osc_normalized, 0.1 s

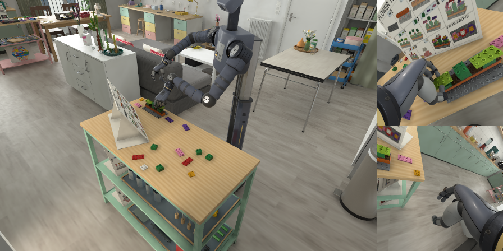R 507 -312 116, -1 0 -100, 100 -4 -1, 48, tips 15 15 124, 24 78 125, 6 78 125, -10 40 66, -21 39 60. L 545 59 60, 1 -1 -100, -84 -54 0, 16, tips 18 -25 107, 17 -67 108, 7 -45 63, -10 -42 56, -22 -42 51. Base. Camera 697 1470 893, -20 -79 -57, -97 23 3

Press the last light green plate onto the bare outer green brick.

[0.000, 0.000, 0.000, 0.000, 0.000, 0.000, -0.01, 0.000, 0.000, 0.000, 0.000, 0.000, 0.000, 0.000, 0.000, 0.000, 0.000, 0.000, 0.000, 0.000, 0.000, 0.000, 0.000, 0.002, -0.006, -0.040, -0.014, -0.011, 0.98, 0.000, 0.000, 0.000, 0.000, 0.000, 0.000, 0.000, 0.000, 0.000, 0.000, 0.000, 0.000, 0.000, 0.000, 0.000, 0.000, 0.000, 0.000]
